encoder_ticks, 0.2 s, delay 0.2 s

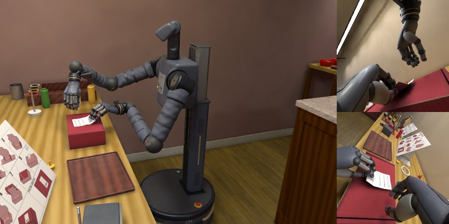R joints 66 12 -40 77 69 -90 -25, 596 -5 921, 0 0 -100, 29 96 0, 25, tips 15 27 125, 21 67 125, 4 67 125, -13 67 121, -27 70 109. L joints 30 16 -68 117 117 97 -105, 520 72 883, 82 25 -51, -45 -26 -85, 0, tips 15 -42 123, 20 -52 125, 4 -54 124, -13 -54 121, -27 -52 109. Torso joints 575. Base. Camera 554 1522 1480, -28 -89 -37, -96 29 2
2800,2181,1593,2928,2831,1026,1763,25,15,27,125,21,67,125,4,67,125,-13,67,121,-27,70,109,2389,2230,1275,3378,3379,3151,849,0,15,-42,123,20,-52,125,4,-54,124,-13,-54,121,-27,-52,109,575,0,0,2048

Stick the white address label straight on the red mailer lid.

2801,2181,1593,2928,2831,1026,1763,25,15,27,124,21,67,125,4,68,125,-13,67,122,-28,69,109,2396,2265,1262,3400,3399,3115,819,0,16,-51,120,20,-44,121,4,-51,122,-12,-53,121,-27,-52,109,575,0,0,2048
